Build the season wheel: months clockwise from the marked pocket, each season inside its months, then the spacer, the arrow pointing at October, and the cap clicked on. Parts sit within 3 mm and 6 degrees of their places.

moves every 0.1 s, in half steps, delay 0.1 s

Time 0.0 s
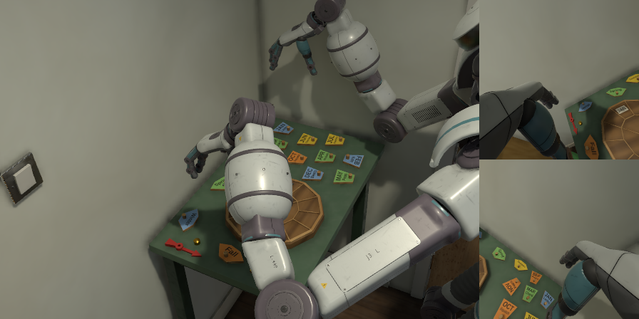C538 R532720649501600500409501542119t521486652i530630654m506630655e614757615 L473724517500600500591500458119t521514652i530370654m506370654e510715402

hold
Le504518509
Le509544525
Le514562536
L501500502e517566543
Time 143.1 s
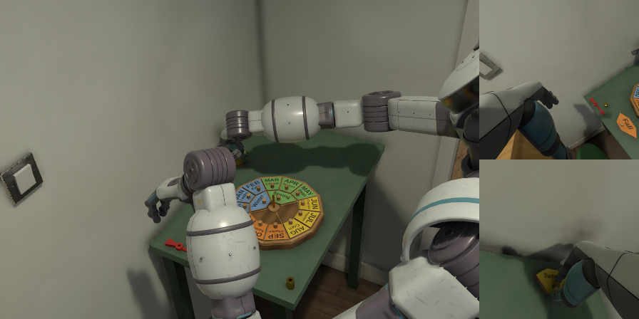C538 R483796631528595513457500590002t521540653i524571656m509554592e592725582 L452724475500600500587500450119t521514652i530370654m506370654e495751386

R504446494500478500500t501511497i501489496m500500496e535474530
R508430488501462502500t501506498i501493497m500500496e558466542
R513430479501450502500i501494498m500500496e576466543
R516436473499444503500t501507498i501492498m500500496
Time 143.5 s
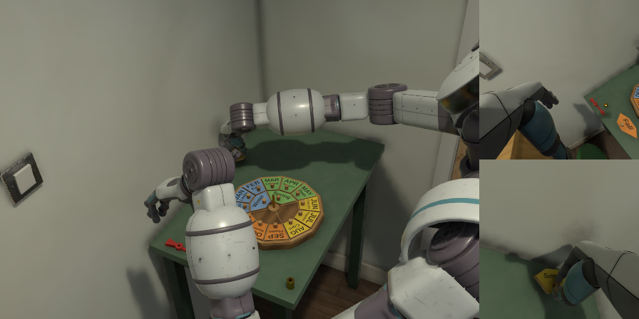C538 R484787630525595518443499582000t521542653i524571655m509554587e600721587 L452724475501600500587499450119t521514652i530370654m506370654e495751386

R518446468499442503500t501509498i501491497m500500496
R520452462497444503500t502510497i502489496m500500496
R523458454497444503500t502512497i502488496m500500496
R526462451497442503500t502513496i502487496m500501497
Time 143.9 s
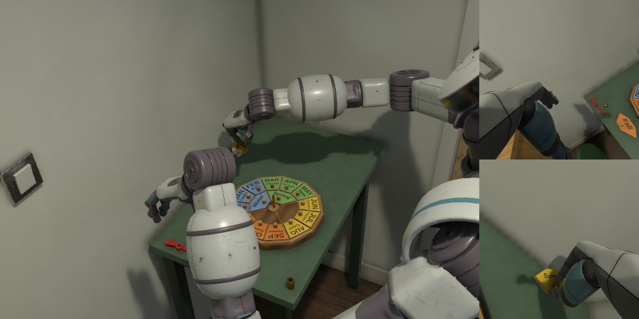C538 R487774623514595527415498553000t521542653i524571655m509555582e616715594 L452724475500600500587499450119t521514652i530370654m506370654e495751386

R528470446497442503500e571466521
R528474446496442502500
R529482443496442502500i502487495
R529486443496442502500
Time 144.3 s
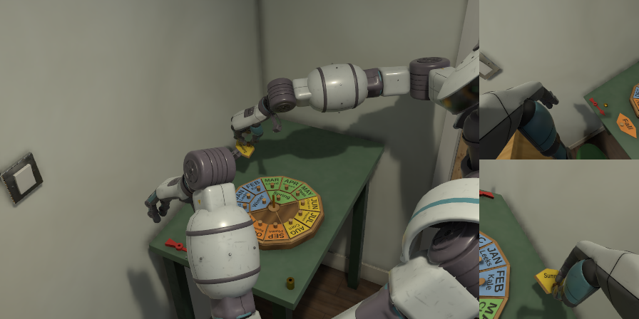C538 R492767612501596529401496514000t521543653i524571655m509556579e631708599 L452724475500600500587500450119t521514652i530370654m506370654e495751386

R529490443495444502500
R529492443495444502500
R529494443495442502500
R529498443496442500500
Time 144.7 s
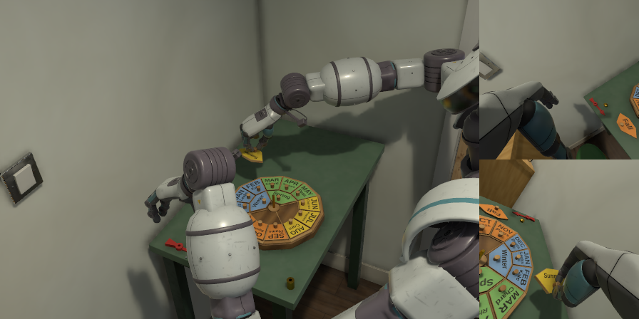C538 R497765600487596526404495473000t521543653i524571655m509556579e641704600 L452724475500600500587500450119t521514652i530370654m506370654e495751386

R529500443496442500500
R527502442494442501500
R527502444493442499500e496504500
R527500444495442498500
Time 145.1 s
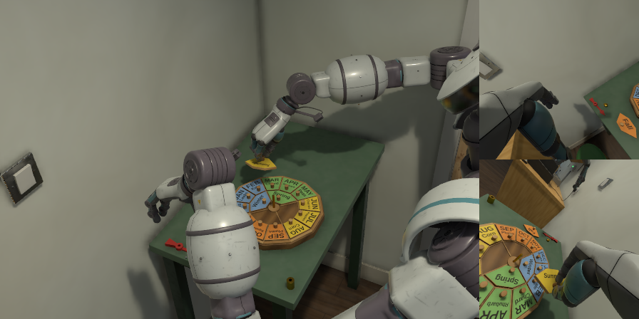C538 R503764588478596516423493436000t521543653i524571655m509556579e644703600 L452724475500600500587500450119t521514652i530370654m506370654e495751386

R527500442496442500500
R527502442495442498500
R526502445497442497500
R524500446497442497500
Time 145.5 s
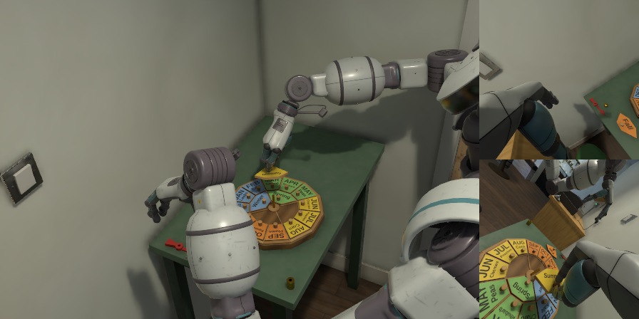C538 R509765575473596504456491411000t521543653i524571655m509556579e642705600 L452724475500600500587500450119t521514652i530370654m506370654e495751386

R525504443496442495500e456512494
R524512446496442495500e449512494
R517528455497442497500e441520491
R513550466498442495500e434530486
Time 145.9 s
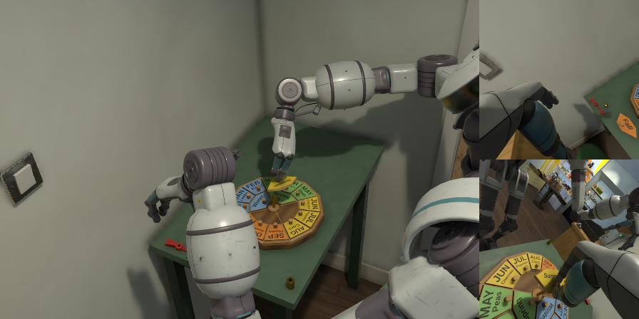C538 R514765563475596491495489401000t521543653i524571655m509556579e634708599 L452724475500600500587500450119t521514652i530370654m506370654e495751386

R506560480498442495500e426532481
R501564488498444496500e424530477
R501566493500458496500e438528479
R500556496501472497500e455522483
